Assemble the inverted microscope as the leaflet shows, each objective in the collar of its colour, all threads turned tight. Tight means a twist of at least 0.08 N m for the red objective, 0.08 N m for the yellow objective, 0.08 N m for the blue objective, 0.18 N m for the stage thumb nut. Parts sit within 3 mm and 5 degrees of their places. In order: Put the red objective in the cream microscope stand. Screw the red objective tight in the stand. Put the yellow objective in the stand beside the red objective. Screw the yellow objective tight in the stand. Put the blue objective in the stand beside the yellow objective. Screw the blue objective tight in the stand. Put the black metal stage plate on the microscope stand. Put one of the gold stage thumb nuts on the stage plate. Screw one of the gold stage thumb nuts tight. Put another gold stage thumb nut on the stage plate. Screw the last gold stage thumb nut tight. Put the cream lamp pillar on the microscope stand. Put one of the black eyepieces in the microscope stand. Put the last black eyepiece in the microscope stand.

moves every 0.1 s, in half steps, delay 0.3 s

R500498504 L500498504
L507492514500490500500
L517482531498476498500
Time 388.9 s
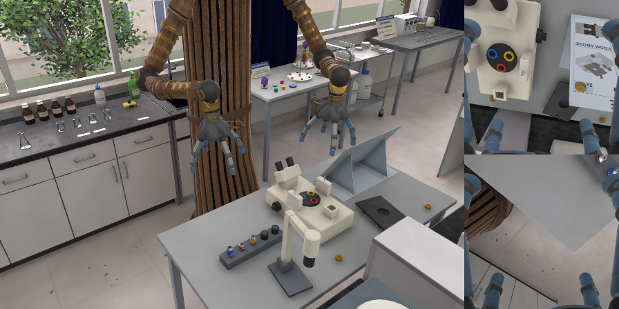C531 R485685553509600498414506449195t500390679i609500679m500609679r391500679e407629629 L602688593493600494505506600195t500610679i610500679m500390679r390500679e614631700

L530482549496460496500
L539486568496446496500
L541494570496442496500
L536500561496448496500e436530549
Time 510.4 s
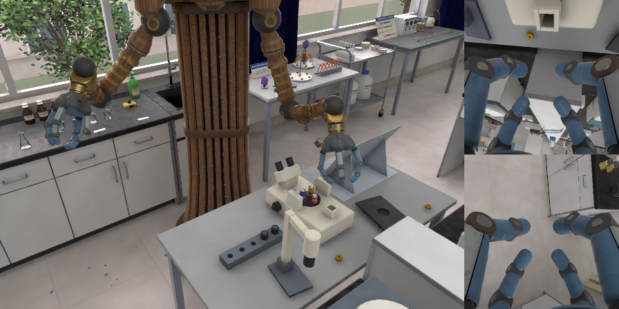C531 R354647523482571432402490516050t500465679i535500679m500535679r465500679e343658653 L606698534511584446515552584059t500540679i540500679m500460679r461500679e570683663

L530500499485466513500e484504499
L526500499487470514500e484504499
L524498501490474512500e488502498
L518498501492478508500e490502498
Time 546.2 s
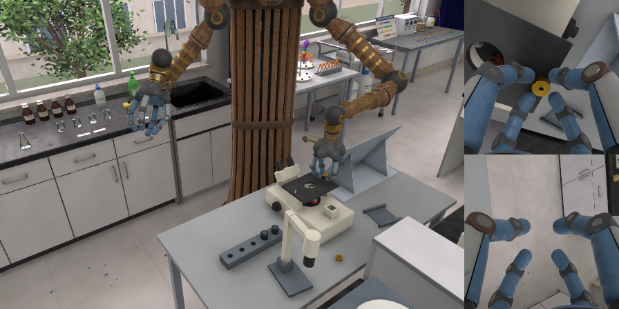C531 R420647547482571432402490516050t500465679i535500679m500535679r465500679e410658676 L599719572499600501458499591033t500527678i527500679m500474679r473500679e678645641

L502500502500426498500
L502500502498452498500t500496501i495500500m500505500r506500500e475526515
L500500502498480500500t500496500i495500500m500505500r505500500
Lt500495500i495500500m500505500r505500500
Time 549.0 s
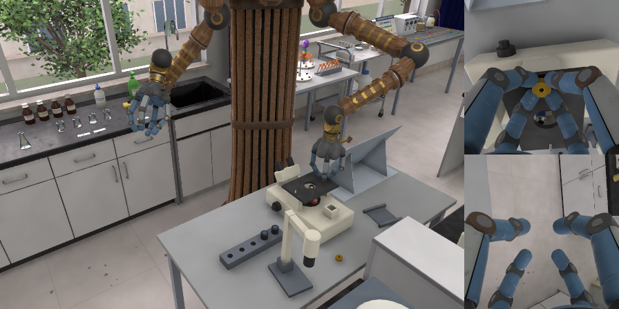C531 R420647547482571432402490516050t500465679i535500679m500535679r465500679e410658677 L599719572500600500592500460019t500519678i520499678m500481678r481500678e683603614

L504498502500598500500e477450469
L502498502500600500500
L502498502500600500500
L502498500500600500500
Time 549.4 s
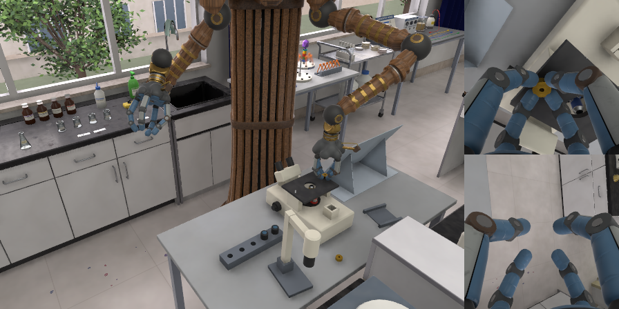C531 R420647547482571432402490516050t500465679i535500679m500535679r465500679e410658676 L599719572500600500540500408019t500520678i519500678m500481678r481500678e680593608

L502498502500600500500
L502498502500598500500e471458475
L502498502500596500500t500491495i486502493m501515492r515499492
L502498502500582500500t500496498i494501497m500506497r506500497
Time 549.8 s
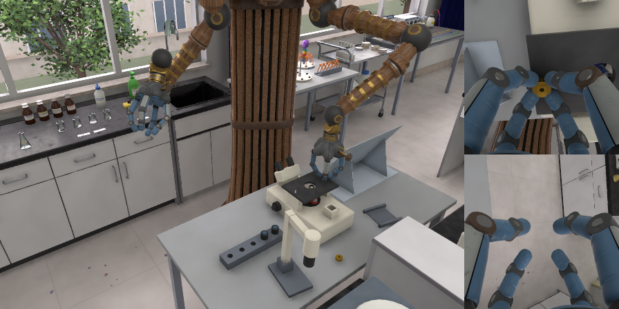C531 R420647547482571432402490516050t500465679i535500679m500535679r465500679e410658677 L599719572500600500465500406019t500520678i519500678m500481678r481500678e675583602

L502498502500558500500t500501500i501500500m500499500r499500500
L502498502500514500500t500501500r499500500
L502498502500468500500t500501500i502500500m500498500r499500500
L502500502500432500500t500502499i502500499m500498499r498500499e516522511
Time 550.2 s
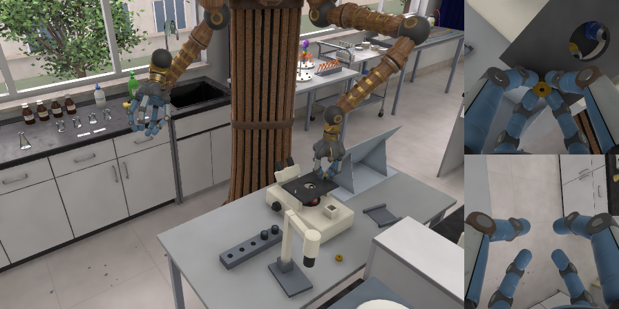C531 R420648547482571432402490516050t500465679i535500679m500535679r465500679e410658677 L599719572500600500415500447020t500521679i520500679m499480679r480500679e669575597

L502500502500412500500t500504499i504500499m500495499r496500499
L502500502500402500500t500505500i505500500m500495500r495500500
L500500502500400500500t500503501i503500501r496500500
L502498502500402500500i502500501r498500501e521540521
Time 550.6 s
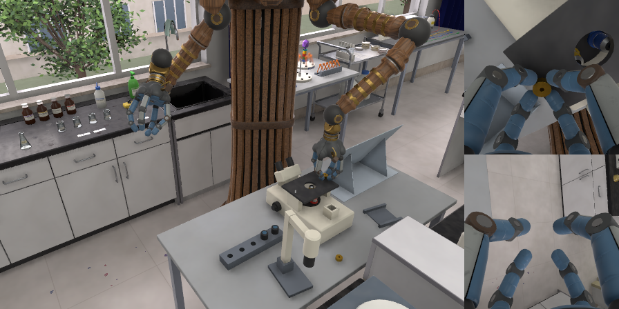C531 R420647547482571432402490516050t500465679i535500679m500535679r465500679e410658677 L599719572500600500434500425026t500523678i523500678m500477678r477500679e670577598

L502498502500402500500
L500500504500402500500
L500500504498402500500e517542523
L500500502498400500500
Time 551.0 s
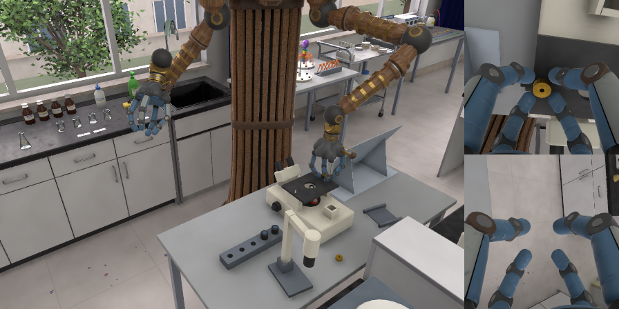C531 R420647547482571432402490516050t500465679i535500679m500535679r465500679e410658677 L599719572500600500504500400034t500527679i526500679m500473678r472500679e676585603

L500500502500398500500
L502500502500396500500e513554529
L502500502500396500500
L500500502500398500500e507554528
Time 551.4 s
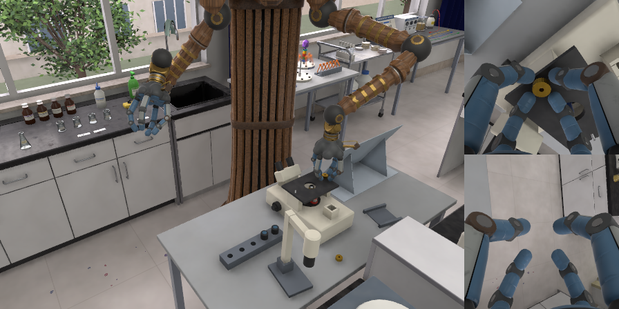C531 R420647547482571432402490516050t500465679i535500679m500535679r465500679e410658677 L599719572500600500572500430034t500527679i526500679m500473678r472500679e681595609

L500500502500396500500
L502498502500396500500e503554530
L502498502500396500500
L500500502500396500500
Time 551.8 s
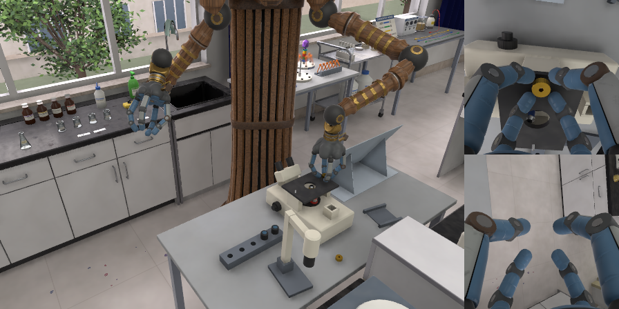C531 R420647547482571432402490516050t500465679i535500679m500535679r465500679e410658677 L599719572500600500600500502034t500527679i527500679m500473678r473500679e684607616

L500500504500398500500e493562534
L502500502500398498500
L500500502500396498500e487560533
L500500502498396500500
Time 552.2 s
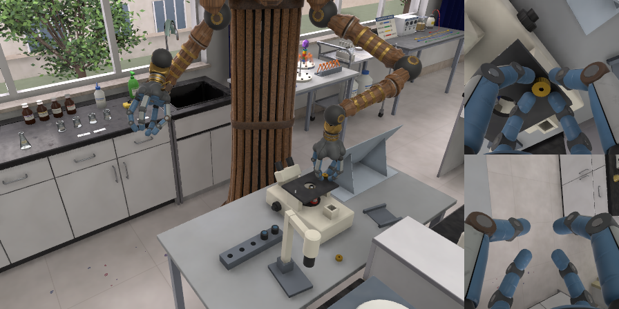C531 R420647547482571432402490516050t500465679i535500679m500535679r465500679e410658676 L599719572499600500561500579034t500527679i527500679m500473678r473500679e685623627

L500500502498396500500
L502500502500396500500e474564537
L502500502500398500500
L500498502500398498500
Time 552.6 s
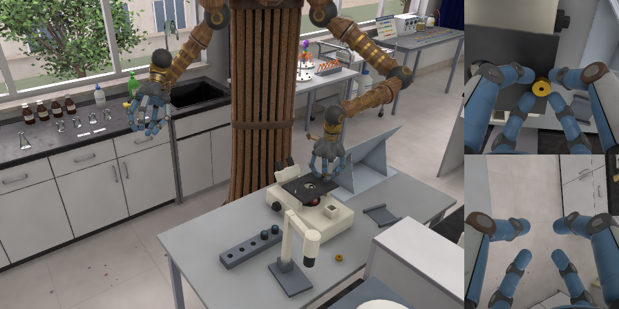C531 R420647547482571432402490516050t500465679i535500679m500535679r465500679e410658676 L599719572499600500486500599034t500527679i527500679m500473678r473500679e681637636

L500500504500396498500e459564536
L500500502500408498500t500494499i495500500m500504500r506500499
L500500502498430500500t500494499
L502500502498456500500t500495500i495500500m500505500r506500500
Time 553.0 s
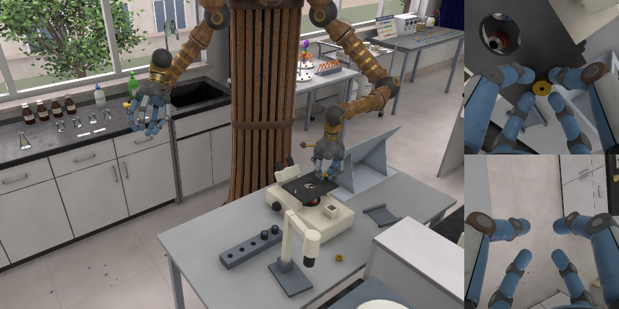C531 R420647547482571432402490516050t500465679i535500679m500535679r465500679e410658676 L599719572499600501427499568034t500527679i527500679m500473678r473500679e676648643

L502498502500482498500t500496500i495500500m500505500r505500500
L500498502500496498500t500501500i495500500m500505500r505500500
L502500502i499500500m500505500r501500500
Lt500497499i496500498m500503499r504500498
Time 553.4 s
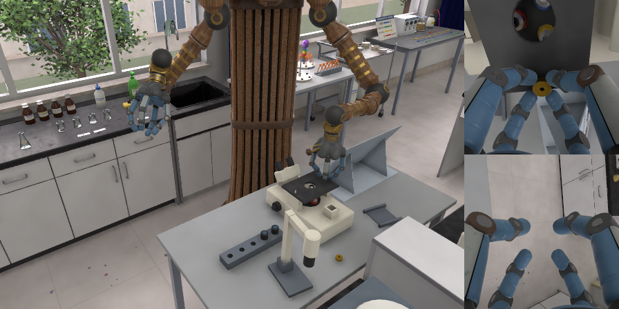C531 R420647547482571432402490516050t500465679i535500679m500535679r465500679e410658676 L599719572499600500404499528025t500522679i522500679m500477679r478500679e669658650

L502500502500512500500t500491497i488500494m500509495r512500494e510488490
L500500502500534500500t500486494i481500490m500516490r519500490
L502500502500560500500t500486493i479500488m501518489r521500488
L502500502500584500500t500487493e540444464
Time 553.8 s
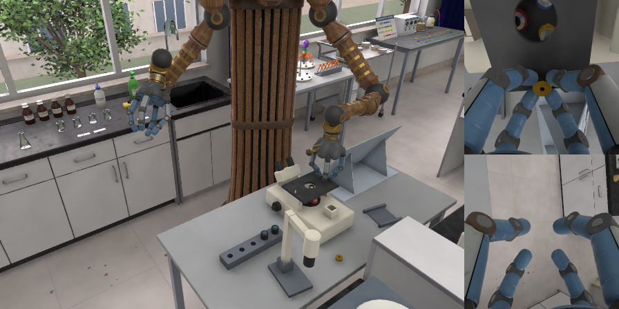C531 R420648547482571432402490516050t500465679i535500679m500535679r465500679e410658676 L599719572500600500405500530021t500521679i520500679m499481679r480500679e670657649

L502500502500600502500
L502500502500604502500i481501489r520499489e538430453
L502500502500604502500
L502498502500604500500
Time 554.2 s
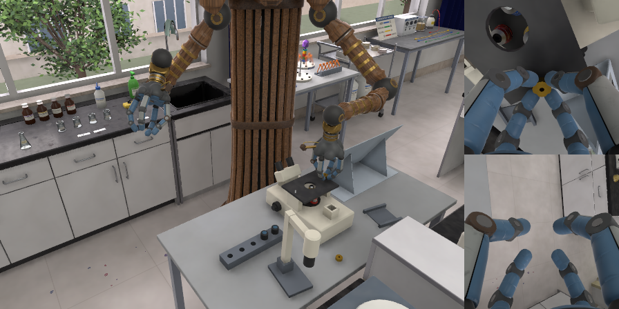C531 R420647547482571432402490516050t500465679i535500679m500535679r465500679e410658676 L599719572500600500430500572019t500520679i519499679m499481678r481500679e675650644

L502498502500604500500e520432455
L502500502500606500500
L502500502500606500500
L502498502502604500500e508436458
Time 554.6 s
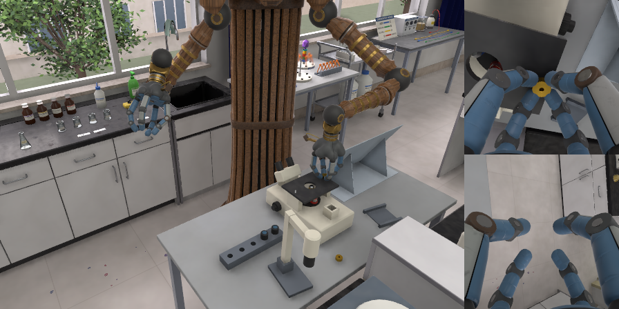C531 R420647547482571432402490516050t500465679i535500679m500535679r465500679e410658676 L599719572500600500512500599019t500520679i520499679m499481678r481500679e683632632

L504498502502604500500
L502498502500604500500e500438460
L502498502500602502500
L502498502500604502500e494440462
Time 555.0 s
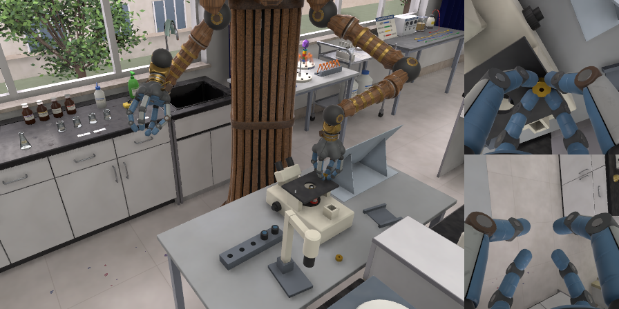C531 R420647547482571432402490516050t500465679i535500679m500535679r465500679e410658676 L599719572500600500579500561019t500520679i520499679m499481678r481500679e685618623

L504498502500604500500
L502498502500604500500
L502498502500604500500e483446465
L502498502500604500500r520499489
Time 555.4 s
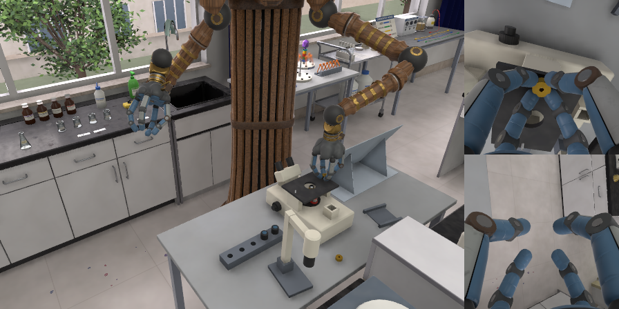C531 R420647547482571432402490516050t500465679i535500679m500535679r465500679e410659676 L599719572500600500599500487019t500519678i519499679m499481678r481499679e684605615

L502498502500602500500
L504498502500600500500e477454469
L502498502500600500500
L502498502500598500500
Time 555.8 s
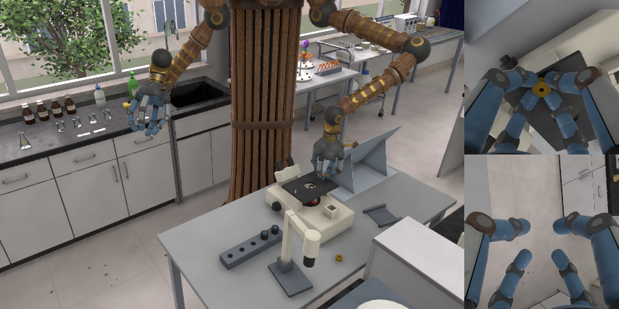C531 R420647547482571432402490516050t500465679i535500679m500535679r465500679e410658677 L599719572500600500568500426019t500519678i519499679m499481678r481499679e681596610

L502498502500598500500e473460473
L502498502500598500500
L502498502500598500500t500487493r519498489
L502498502500600500500e469462475
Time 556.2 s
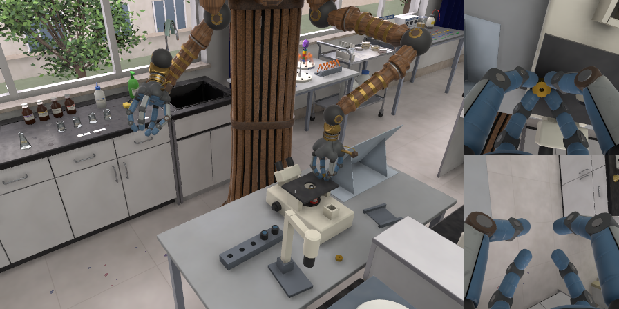C531 R420647547482571432402490516050t500465679i535500679m500535679r465500679e410658676 L599719572500600500499500400019t500519678i519499679m499481678r481499679e677587604

L504498502500594500500t500491495i486501493m501513493r514499493
L502498502500576500500t500497499i496500498m500504498r504500498
L502498502500550500500t500501500i501500500m500499500r499500500
L502498502500506500500t500501500i501500500m500499500r499500500
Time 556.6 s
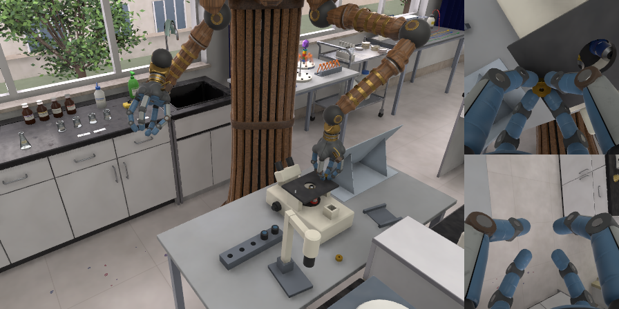C531 R420648547482571432402490516050t500465679i535500679m500535679r465500679e410658676 L599719572500600500425500434019t500519679i519499679m499481678r481499679e670576598

L504500502500462500500t500502500i502500500m500499500r499500500e506512504
L504500502500428500500t500502499i502500499m500498499r498500499
L502500502500408500500t500505499i506500499m500495499r494500499
L502500502500400500500t500505500i505501500m501495500r494501499
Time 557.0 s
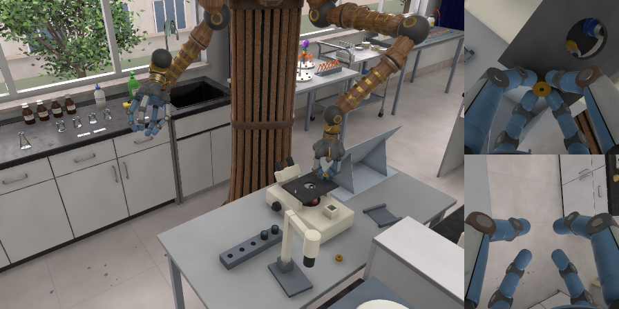C531 R420648547482571432402490516050t500465679i535500679m500535679r465500679e410658676 L599719572500600500420500440024t500522679i522499679m499479679r478499680e669575597

L500498502498400500500e523540521
L500498504498402500500t500501500r499501500
L500500504500402500500e519540521
L502500502500402500500t500499500r501500500
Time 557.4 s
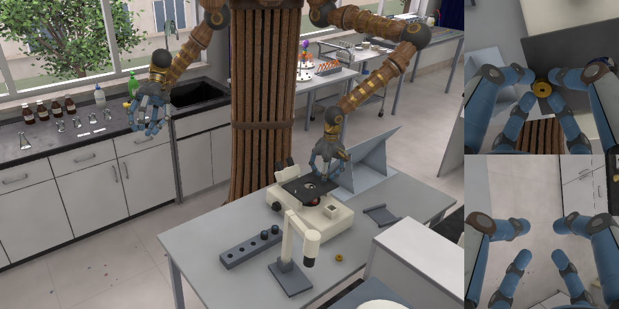C531 R420647547482571432402490516050t500465679i535500679m500535679r465500679e410658677 L599719572500600500480500402034t500527679i526500679m500474678r472500679e675583602

L500500500500402500500
L502500504500400500500e517546525
L502500504500398500500
L500500502498398500500
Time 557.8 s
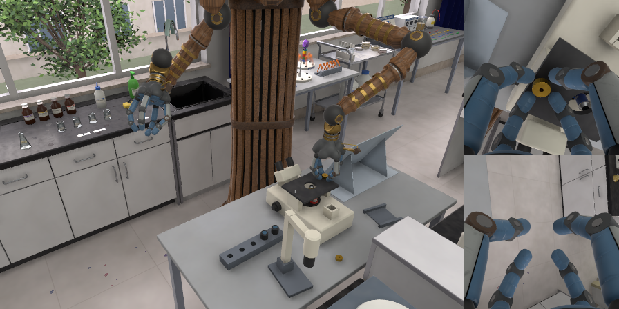C531 R420647547482571432402490516050t500465679i535500679m500535679r465500679e410658677 L599719572500600500544500410034t500527679i527500679m500473679r473500679e679590606

L500500502500396500500e511552528
L500498502500396500500
L502498502500398500500
L502500504500398500500
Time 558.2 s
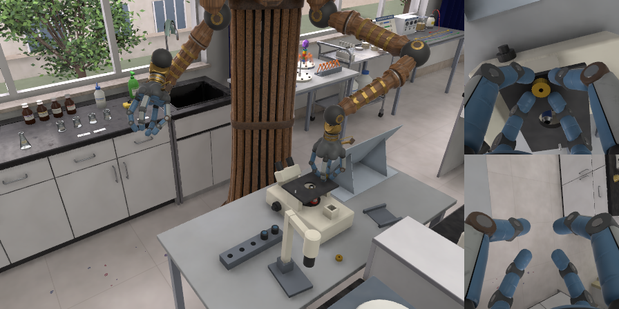C531 R420647547482571432402490516050t500465679i535500679m500535679r465500679e410658676 L599719572500600500594500467033t500527679i527500679m500473679r473500679e683601613

L502500502500396498500e499556530
L500500502500396498500
L500500502500398500500
L500500502498398500500e493560536
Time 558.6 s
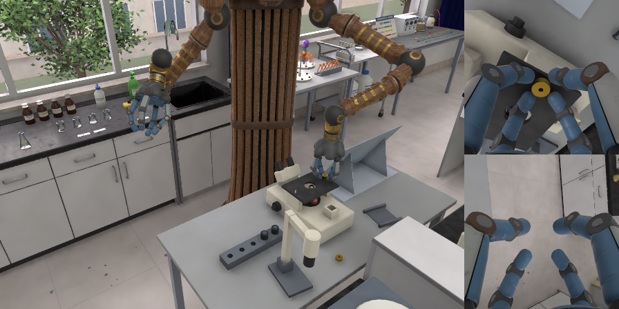C531 R420647547482571432402490516050t500465679i535500679m500535679r465500679e410658676 L599719572500600500585500553033t500527679i527500679m500473679r473500679e685616622

L500500502498396500500
L502500502500396500500
L502500502500396500500e479562535
L500500502500398498500
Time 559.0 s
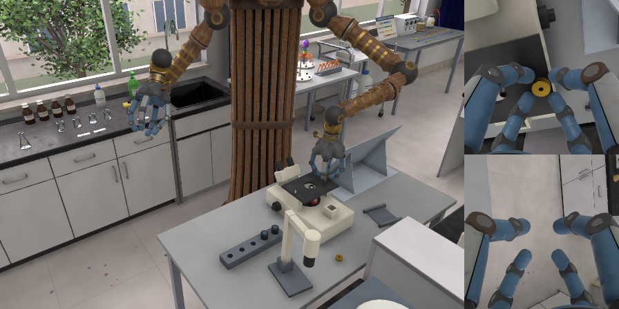C531 R420647547482571432402490516050t500465679i535500679m500535679r465500679e410658676 L599719572500600500532500595033t500527679i527500679m500473679r473500679e684626629

L500500502500398498500
L500500502500396500500e464566541
L500498504498396500500t500499500i499500500m500501500r501500500
L502498504498412498500t500495500i495500500m500504500r505500500
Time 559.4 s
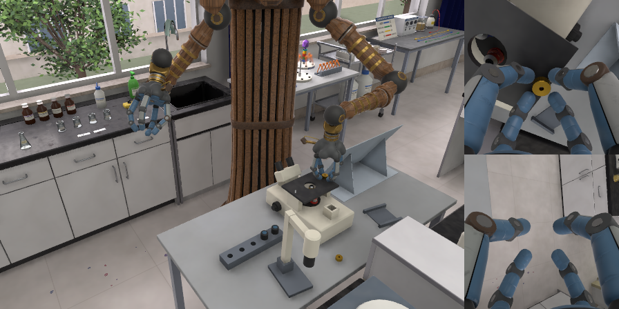C531 R420647547482571432402490516050t500465679i535500679m500535679r465500679e410658676 L599719572500600501447499585033t500527679i527500679m500473679r473500679e678644640

L502500502500436498500e469538521
L502500500500462498500t500495500i494500500m500505500r505500500
L500500502t500499500i494500500m500505500r505500500
Li494500500m500505500r505500500
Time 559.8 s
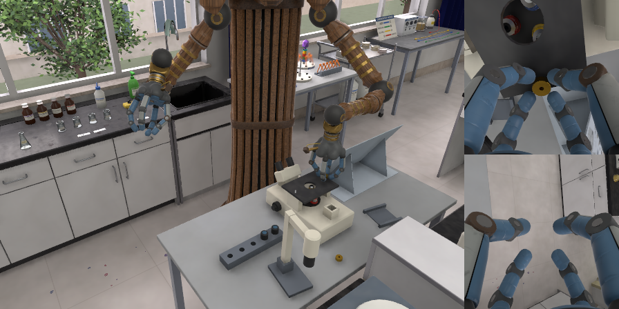C531 R420647547482571432402490516050t500465679i535500679m500535679r465500679e410658676 L599719573499600500408499539029t500524679i524500679m500475679r475500679e672654647

Lt500501500i499500499m500505500r503500500
Lt500497498i495500497m500503498r504500498
L502500502500516500500t500492496i487500493m500510494r511500494
L500500502500538500500t500487494i480500489m500516490r518500490
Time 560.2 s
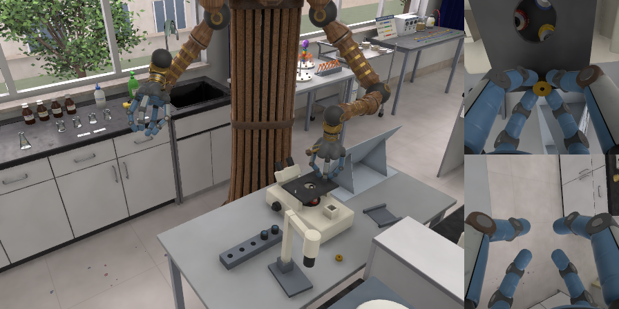C531 R420648547482571432402490516050t500465679i535500679m500535679r465500679e410658676 L599719572500600500404500528023t500523679i521500680m500480680r479500680e670657649

L502498502500564502500t500486493i478500488m500518489r520499489e531456469
L502498502500588502500
L502498502500602500500t500488494e538434455
L502498502500604500500
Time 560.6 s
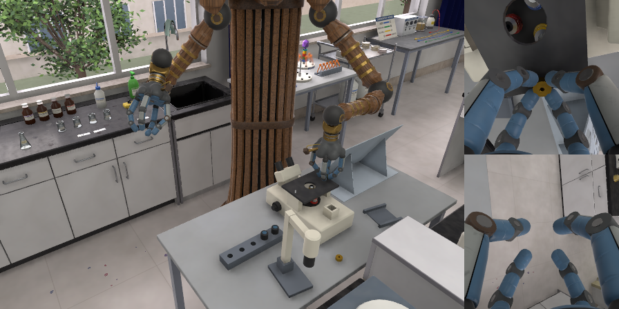C531 R420647547482571432402490516050t500465679i535500679m500535679r465500679e410658676 L599719572500600500411500547019t500520678i519499679m500481678r480500679e671655647

L502498502500604502500m501518490e530430453
L502498502500604502500
L502498502500604500500
L502498502500604500500e514434457
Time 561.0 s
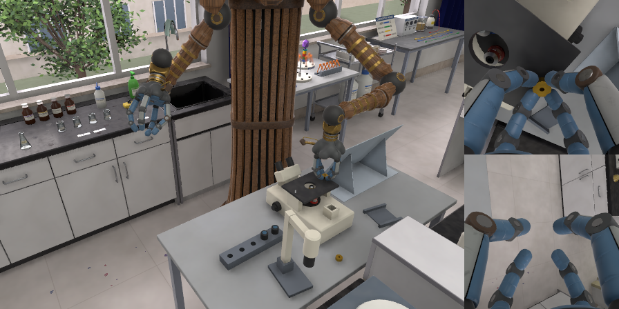C531 R420647547482571432402490516050t500465679i535500679m500535679r465500679e410658677 L599719572500600500477500597019t500520678i519499679m500481678r481500679e681637636

L504498502500604500500
L504498502500604500500
L504498502500602500500e502434458
L502498502500602500500
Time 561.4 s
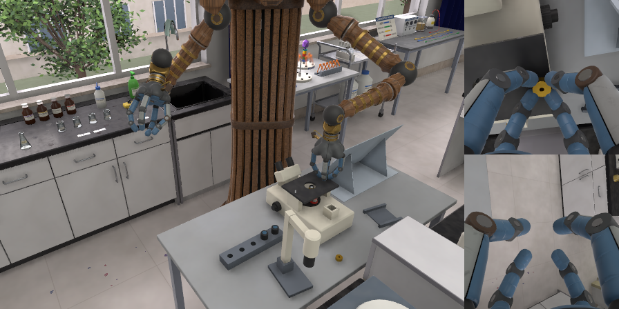C531 R420647547482571432402490516050t500465679i535500679m500535679r465500679e410658676 L599719572500600500554500584019t500520678i519499679m500481678r481500679e684623627

L502498502500604500500
L504498502502604500500
L504498502500604500500e487444463
L504498502500604500500
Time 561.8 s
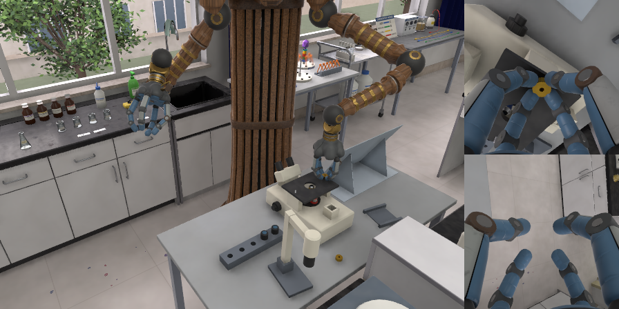C531 R420647547482571432402490516050t500465679i535500679m500535679r465500679e410658677 L599719572500600500598500522019t500520678i519499679m500481678r481500679e684610618

L502498502500604500500
L502498502500602500500e481450467
L502498502500602500500
L504498502500600500500i479502488r519499489
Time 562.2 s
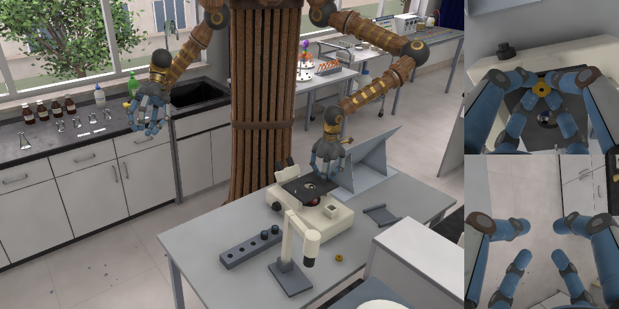C531 R420647547482571432402490516050t500465679i535500679m500535679r465500679e410658677 L599719572500600500584500446019t500520678i519499679m500481678r481500679e682598611

L504498502500598500500e477452471
L502498502500598500500
L502498502500600500500
L502498502500600500500
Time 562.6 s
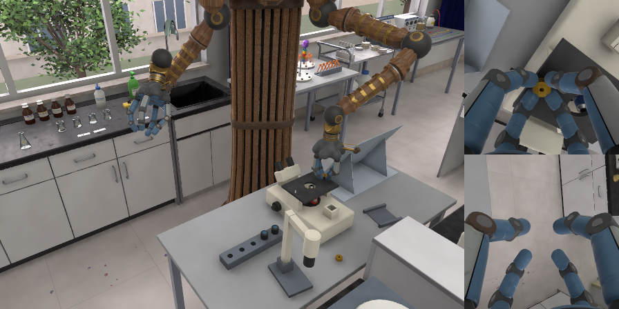C531 R420647547482571432402490516050t500465679i535500679m500535679r465500679e410658677 L599719573500600500523500403019t500520678i519499679m500481678r480500679e677588605

L502498502500598500500e471460475
L502498502500598500500
L502496502500590500500t500493496i487501493m501511494r512499493
L502496502500572500500t500499499i498500499m500502499r502500499
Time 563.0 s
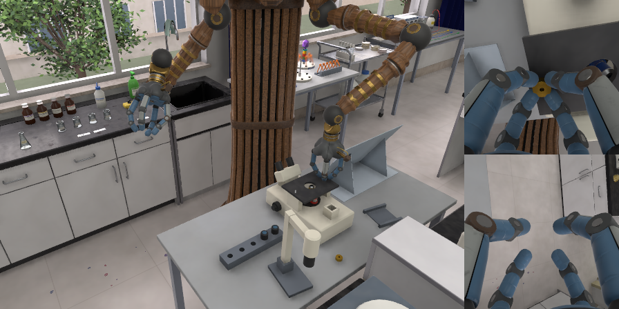C531 R420647547482571432402490516050t500465679i535500679m500535679r465500679e410658677 L599719572500600500450500413019t500520678i519499679m500481678r480499679e672579599

L502498502500542500500t500501500i501500500m500499500r499500500
L502498502500496500500t500501500i501500500m500499500r499500500
L502498502500454500500t500502500i501500500m500498500r498500500e510514506
L502498502500424502500t500502499i502500499m500498499r498500499
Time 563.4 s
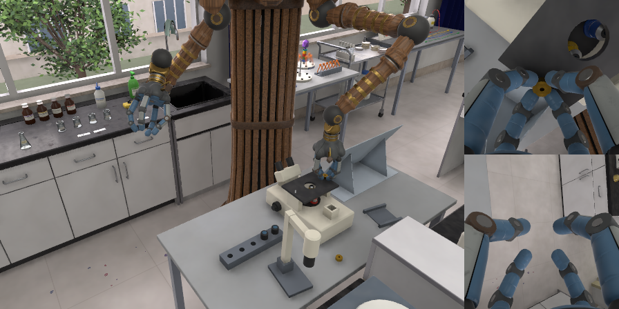C531 R420648547482571432402490516050t500465679i535500679m500535679r465500679e410658677 L599719572500600500414500449021t500521679i520499680m500480679r479500679e668574597

L502500502500408502500t500505499i506500499m500495499r495500499
L502500504500402500500t500504500i506501499m500495500e523538519
L500500504500402500500t500502501i504501500
L500498502500402500500m500498501
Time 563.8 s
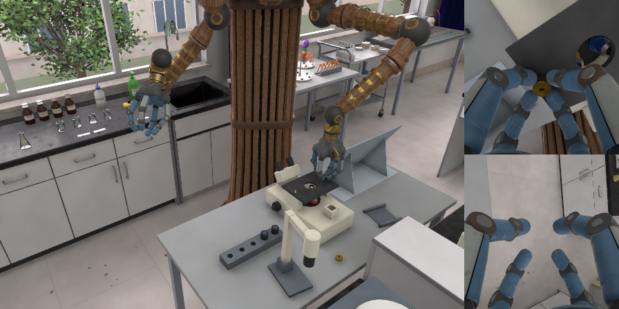C531 R420647547482571432402490516050t500465679i535500679m500535679r465500679e410658677 L599719572499600500440500420026t500523678i522499679m500477678r477500679e670577598

L502500502500402500500e519540521
L502500502500400498500
L500500502500398498500
L500500502500398500500
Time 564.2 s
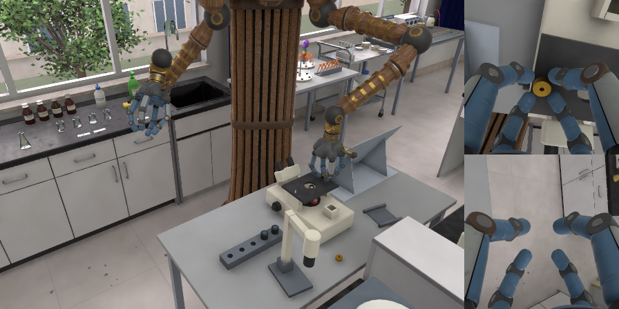C531 R420647547482571432402490516050t500465679i535500679m500535679r465500679e410658676 L599719572499600500520501402034t500527679i527500679m500473679r473500679e678587605

L502500502498398500500e515548527
L502500502498396500500
L500498504500396500500
L500498502500398500500e507554528
